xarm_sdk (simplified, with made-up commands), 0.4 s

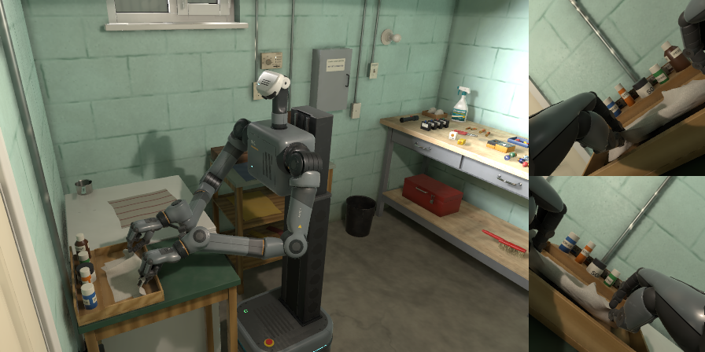R 676 7 50, 58 2 -81, 81 1 58, 0, tips 17 39 122, 24 54 123, 6 45 64, -14 43 57. L 686 194 51, 58 2 -82, -82 -4 -58, 0, tips 13 -37 124, 24 -48 124, 6 -44 64, -13 -42 57. Base. Camera 871 1272 886, -47 -78 -41, -86 51 1
right.set_servo_cartesian([676.3, 7.5, 50.5, 144.6, -0.5, 91.0])
right.set_gripper_position(0)
right.move_thumb(17.1, 38.6, 122.4)
right.move_index(24.1, 53.9, 123.2)
right.move_middle(5.6, 44.6, 64.3)
right.move_ring(-13.5, 42.6, 57.2)
left.set_servo_cartesian([685.6, 193.9, 50.7, -144.8, -0.4, -87.8])
left.set_gripper_position(0)
left.move_thumb(13.2, -36.6, 124.4)
left.move_index(23.5, -47.8, 123.9)
left.move_middle(5.6, -44.5, 64.4)
left.move_ring(-13.5, -42.1, 57.2)
base.move(0.0, 0.0, 0.0)

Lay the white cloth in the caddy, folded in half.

right.set_servo_cartesian([678.5, 6.9, 52.5, 144.6, -0.5, 91.0])
right.set_gripper_position(69)
right.move_thumb(17.1, 30.1, 123.4)
right.move_index(25.1, 62.4, 125.2)
right.move_middle(5.6, 44.1, 75.1)
right.move_ring(-13.5, 40.5, 65.9)
left.set_servo_cartesian([688.3, 194.1, 52.6, -144.8, -0.4, -87.7])
left.set_gripper_position(99)
left.move_thumb(17.4, -28.4, 123.4)
left.move_index(25.7, -66.7, 124.8)
left.move_middle(5.6, -43.5, 74.3)
left.move_ring(-13.5, -40.2, 65.9)
